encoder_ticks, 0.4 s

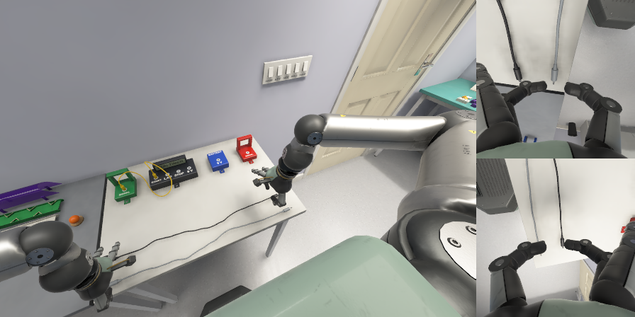R joints 82 72 -91 135 -75 -13 152, 400 -275 915, 17 11 -98, 99 -3 17, 26, tips 0 -23 129, 23 103 129, 0 21 131, -23 101 131. L joints 87 55 -115 133 -78 -27 168, 356 289 837, 10 16 -98, -99 0 -10, 26, tips 0 23 129, 23 -103 129, 0 -21 130, -23 -103 129. Torso joints 749. Base. Camera 127 -32 1476, 63 -27 -73, -39 -92 0
2983,2862,1013,3583,1192,1897,3783,26,0,-23,129,23,103,129,0,21,131,-23,101,131,3041,2675,735,3560,1160,1735,3963,26,0,23,129,23,-103,129,0,-21,130,-23,-103,129,749,0,0,2048

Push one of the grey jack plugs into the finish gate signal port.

3089,2877,845,3606,1133,1830,3694,26,0,-23,129,23,102,130,0,21,131,-23,103,129,3035,2675,733,3555,1165,1730,3958,26,0,22,129,23,-102,130,0,-21,130,-23,-103,129,753,0,0,2048
